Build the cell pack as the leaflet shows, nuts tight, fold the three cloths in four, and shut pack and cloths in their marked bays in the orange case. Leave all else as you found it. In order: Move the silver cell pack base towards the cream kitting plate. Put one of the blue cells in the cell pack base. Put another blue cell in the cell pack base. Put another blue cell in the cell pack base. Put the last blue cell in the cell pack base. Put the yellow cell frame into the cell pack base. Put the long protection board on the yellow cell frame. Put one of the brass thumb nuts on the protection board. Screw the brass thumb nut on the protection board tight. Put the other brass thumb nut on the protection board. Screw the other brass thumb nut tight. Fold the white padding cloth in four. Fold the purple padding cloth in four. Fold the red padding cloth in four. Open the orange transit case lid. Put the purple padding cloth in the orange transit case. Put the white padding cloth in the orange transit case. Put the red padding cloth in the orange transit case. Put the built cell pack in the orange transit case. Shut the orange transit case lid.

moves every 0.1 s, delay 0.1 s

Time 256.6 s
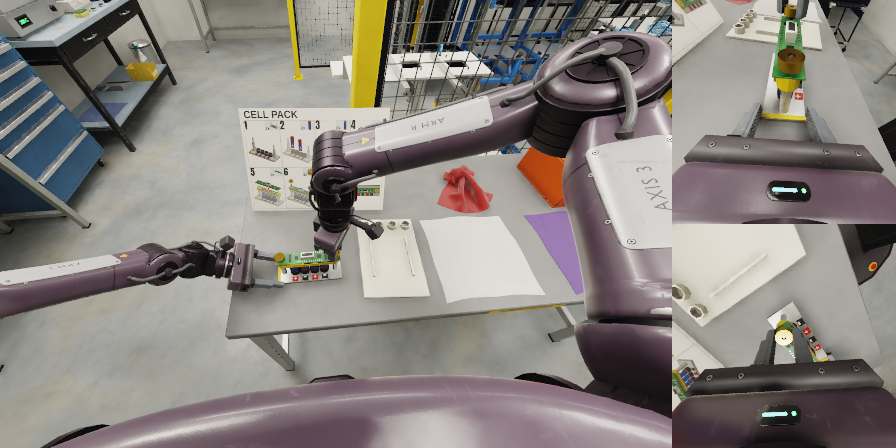C553 R503636330500600500443500418024e568535313 L468654326589545509510500400064e383566267 E494553

R502499499500547500500
R502499499500547500500
R502499499500548500500e499505501
R502499499499547500500e497498500
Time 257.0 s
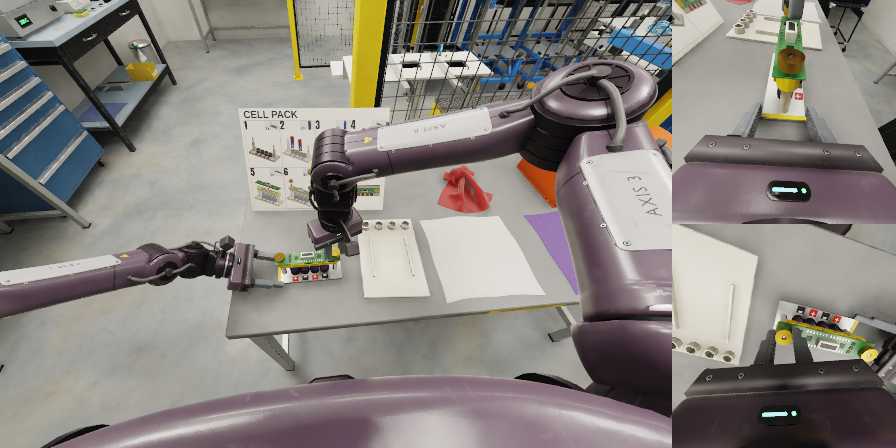C553 R503636330500600500406500467024e570539314 L468654326589545509510500400064e383566267 E494553

R501499498500547500500
R501499498500547500500e497500500
R501499499500547500500
R501499499500547500500e497498500
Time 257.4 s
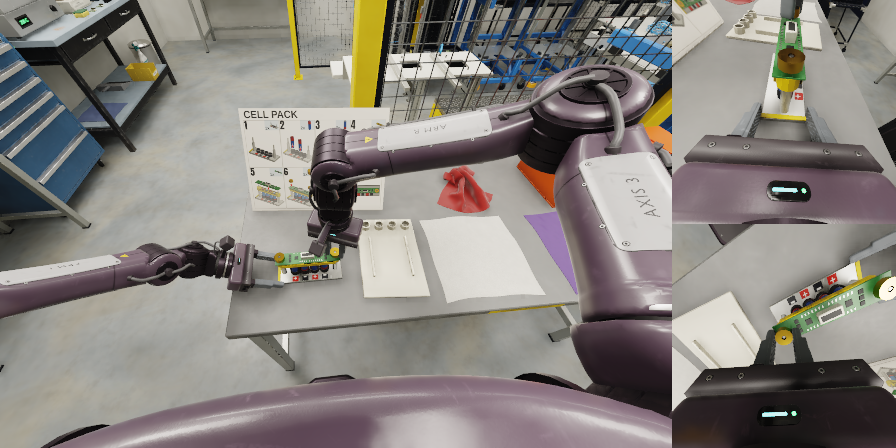C553 R503636330500600500411500546024e570539314 L468654326589545509510500400064e383565267 E494553

R501499499500547500500e497497500
R501499499500547500500
R501499499500547500500e499499500
R501499499500547500500
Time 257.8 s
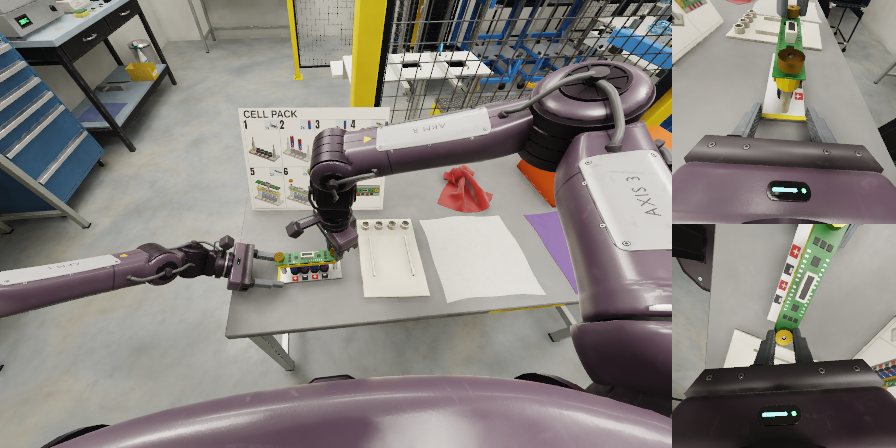C553 R503636330500600500455500589024e570539314 L468654326589545509510500401064e383565267 E494553

R501499499500547500500e499498500
R502499499500547500500e499498500
R502499499500547500500
R502499499500547500500e499499500
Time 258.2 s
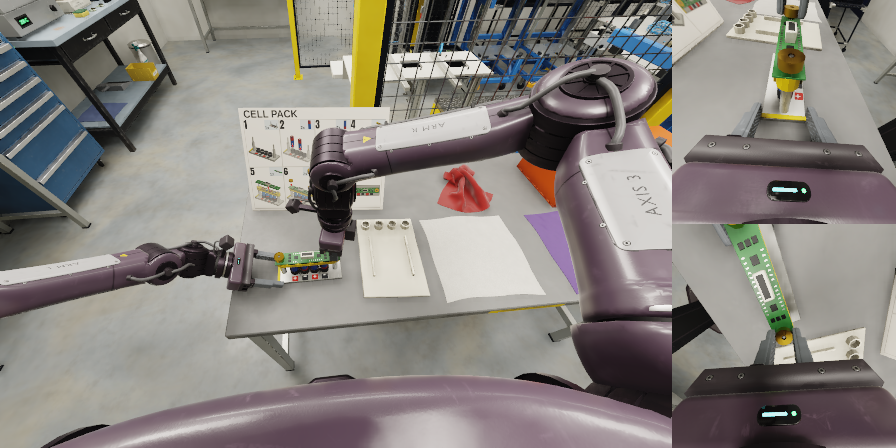C553 R503636330500600500525500597024e569538314 L468654326589545509510500401064e383565267 E494553

R502499499500547500500
R501499499500545500500e501505501
R502499499500537500500
R502499499500526500500
